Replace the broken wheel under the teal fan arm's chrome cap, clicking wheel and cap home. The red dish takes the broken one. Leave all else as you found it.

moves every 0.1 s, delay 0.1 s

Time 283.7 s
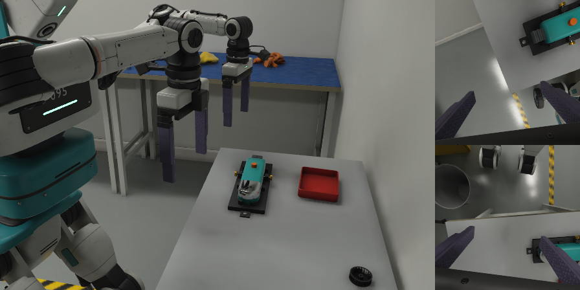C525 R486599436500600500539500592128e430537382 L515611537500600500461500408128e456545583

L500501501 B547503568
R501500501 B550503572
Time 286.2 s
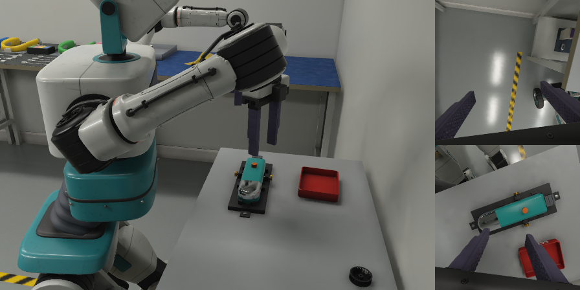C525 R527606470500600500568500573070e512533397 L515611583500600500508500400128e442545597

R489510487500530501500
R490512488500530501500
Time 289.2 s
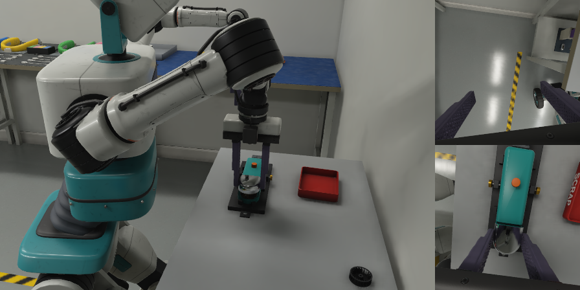C525 R520624460500600500598500480053e510530391 L515611583500600500508500400128e442545597

R495478473e485489471
R492492462e485497463
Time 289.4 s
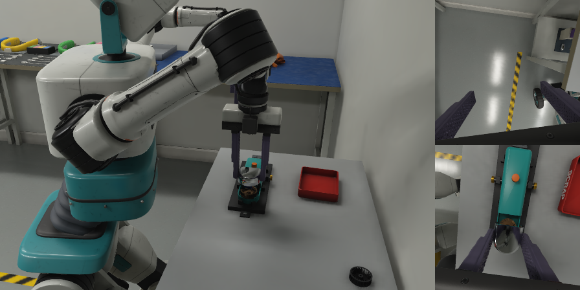C525 R519617456501600501598499480053e507527387 L515611583500600500508500400128e442545597

R491506457e486505461
R492516459e488509464
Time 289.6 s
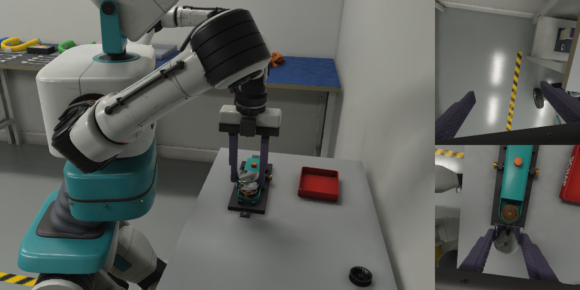C525 R517617447501600501598499480053e503526379 L515611583500600500508500400128e442545597

R493524464499500501500e492512470
R494529469
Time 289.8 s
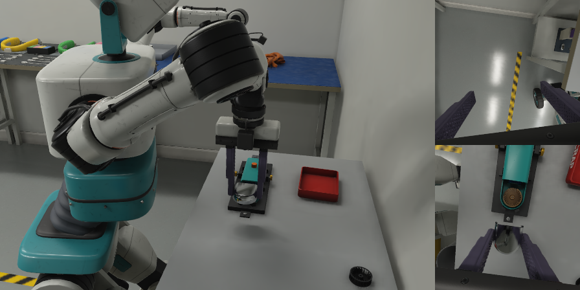C525 R515621438500600501598500480053e501528370 L515611583500600500508500400128e442545597

R495529478
R497526488
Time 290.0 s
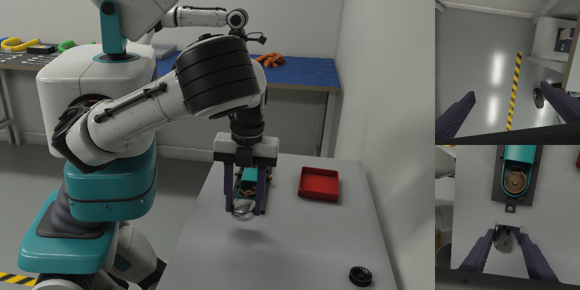C525 R514628432500600500598500480053e499531365 L515611583500600500508500400128e442545597

R499521495
R500515499500500500517
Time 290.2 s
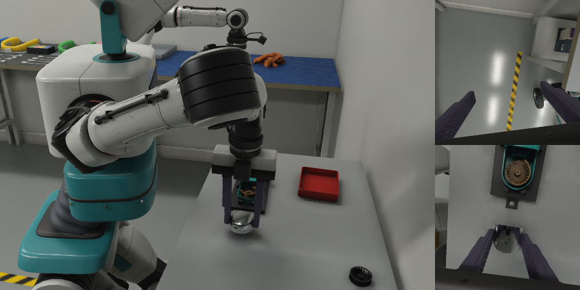C525 R513633430500600500598500480053e500534363 L515611583500600500508500400128e442545597

R500507500
R500502500
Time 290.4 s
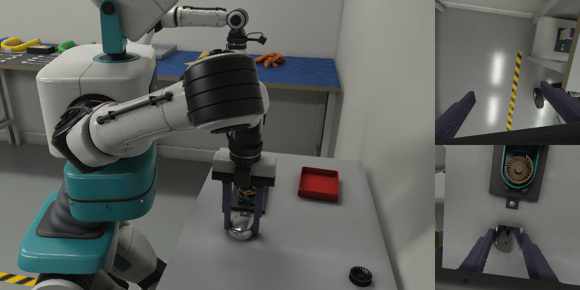C525 R514636430500600500598500480053e501536363 L515611583500600500508500400128e442545597

hold
hold
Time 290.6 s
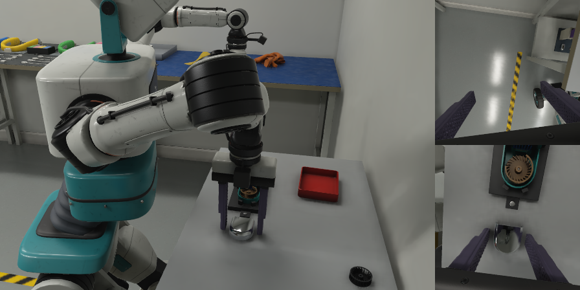C525 R514636430500600500598500480070e501536363 L515611583500600500508500400128e442545597

hold
R500497501
R501486503
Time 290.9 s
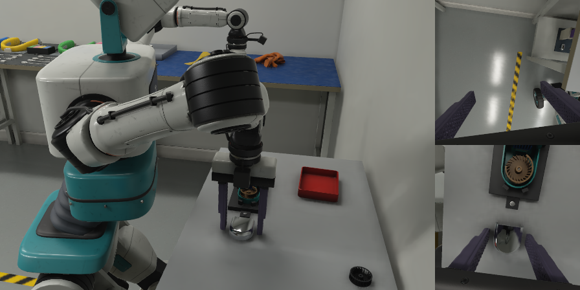C525 R514636430500600500598500480070e501536363 L515611583500600500508500400128e442545597

R502474506e492486500
R503471514
